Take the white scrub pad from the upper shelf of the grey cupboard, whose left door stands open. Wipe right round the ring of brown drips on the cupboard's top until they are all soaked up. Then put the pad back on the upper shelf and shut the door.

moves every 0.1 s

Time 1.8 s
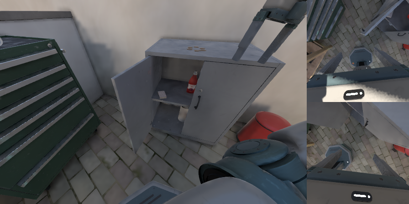C541 R598539353485599496597515519128e644503286 L448491334500600500588500547128e440461258

R495554496496504505500e523557514
R487553497497503504500e518557519
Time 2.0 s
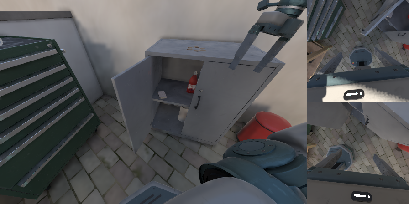C542 R595544350482598494597519516128e645508284 L445487331500600500588500547128e438457254

R480551498497502503500e514558523
R473548499498500503500e509556527
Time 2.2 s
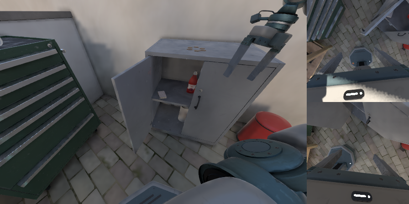C542 R592553349480598492597521514128e648517287 L445487331500600500588500547128e438457254

R467544500e504553531
R462540500499497502500e500550533
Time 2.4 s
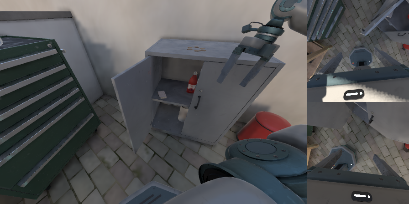C542 R588560350478597492596523514128e649526292 L445487331500600500588500547128e438457254

R458536500500496502500e494545537
R456531500501495501500e490543540
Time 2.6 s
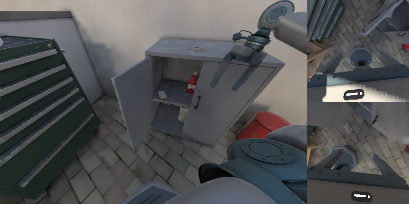C542 R582567350478597491596524516128e649533297 L445487330500600500588500547128e438457254

R454526500502495500500e487537540
R453521499503494500500e484530540
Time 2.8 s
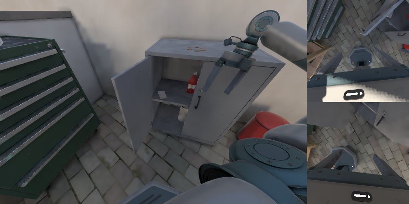C541 R577575353478597491595524518128e649543306 L448491334500600500588500547128e440461258

R454517498504494499500
R455513497505494499500
